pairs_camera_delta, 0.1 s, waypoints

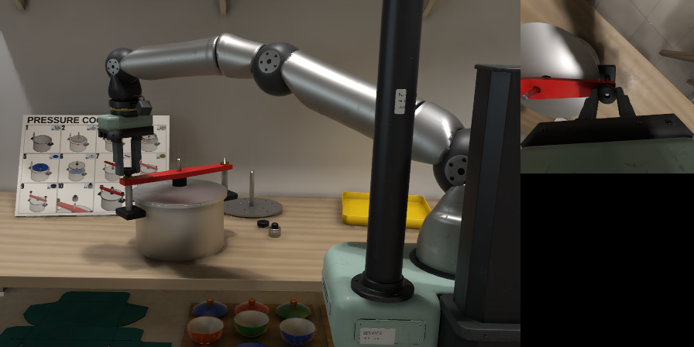R -293 -11 1262, -2 97 24, -72 15 -68, 30. Base. Camera 498, 2 -97 -23

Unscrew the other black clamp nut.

position x=+0 y=+0 z=+0 grip=-8 | base forward=+0 left=+0 turn_left=+0.0
